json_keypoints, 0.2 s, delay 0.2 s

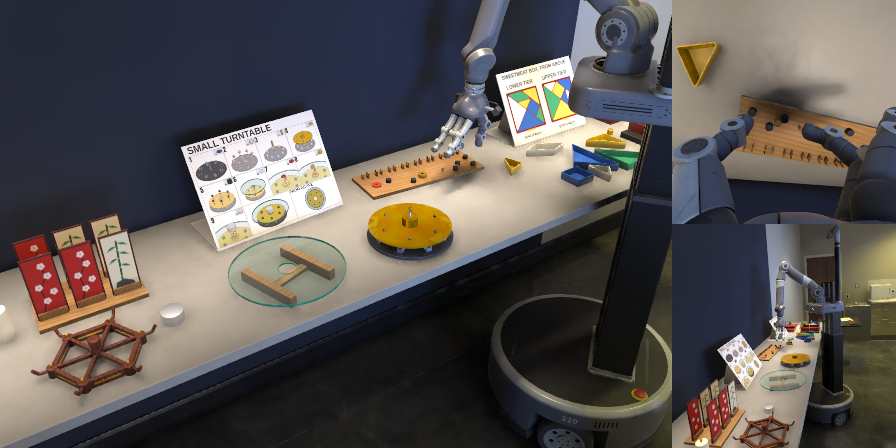R 451 -39 113, 3 4 -100, 47 88 5, 63, tips 0 -54 176, 30 125 157, 0 33 161, -30 120 161. Base. Camera 79 1804 972, 35 -77 -53, -92 -40 -4
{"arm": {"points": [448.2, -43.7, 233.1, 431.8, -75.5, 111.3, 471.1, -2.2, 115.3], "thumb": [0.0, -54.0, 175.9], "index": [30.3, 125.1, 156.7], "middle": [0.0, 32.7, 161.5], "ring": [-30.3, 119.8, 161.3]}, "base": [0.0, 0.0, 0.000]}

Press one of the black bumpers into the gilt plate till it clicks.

{"arm": {"points": [442.7, -105.2, 197.5, 436.9, -128.3, 76.4, 450.7, -72.3, 78.8], "thumb": [0.0, -34.6, 157.8], "index": [30.3, 125.1, 156.9], "middle": [0.0, 24.9, 160.5], "ring": [-30.3, 124.2, 157.6]}, "base": [0.1, 0.0, 0.000]}
